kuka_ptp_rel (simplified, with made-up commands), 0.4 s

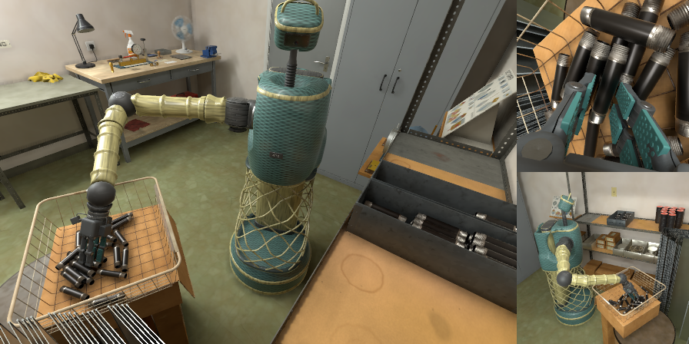R joints 102 76 61 107 65 48 133, 758 -525 793, 52 -2 -85, -85 2 -52, 30. Torso joints 571. Base. Camera 1150 143 1587, -79 -18 -58, -26 96 6

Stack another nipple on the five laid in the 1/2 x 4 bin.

PTP_REL {A1 -0.44, A2 -0.58, A3 -0.22, A4 -0.64, A5 -0.24, A6 -0.67, A7 0.38}
GRIP(0.0)
